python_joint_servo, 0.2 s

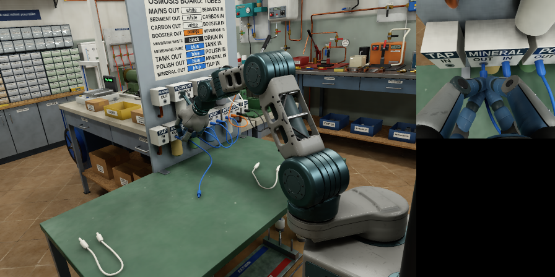R joints -54 73 27 86 -11 24 129, 743 0 160, 68 -5 -73, -57 -66 -49, 0, tips 0 -8 160, 10 0 160, 0 11 158, -13 0 157. Torso joints 579. Base. Camera -109 712 538, 67 -66 -34, -72 -69 -8
arm.servo_j([-0.949, 1.276, 0.464, 1.507, -0.194, 0.425, 2.256])
arm.gripper.move(0.000)
arm.move_thumb(0.000, -0.008, 0.160)
arm.move_index(0.010, 0.000, 0.160)
arm.move_middle(0.000, 0.011, 0.158)
arm.move_ring(-0.013, 0.000, 0.157)
torso.move(0.579)
base.move(0.000, 0.000, 0.000)

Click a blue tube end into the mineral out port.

arm.servo_j([-0.944, 1.267, 0.474, 1.500, -0.190, 0.421, 2.256])
arm.move_thumb(0.000, 0.006, 0.152)
arm.move_index(-0.011, 0.000, 0.148)
arm.move_middle(0.000, -0.004, 0.149)
arm.move_ring(0.001, 0.000, 0.150)
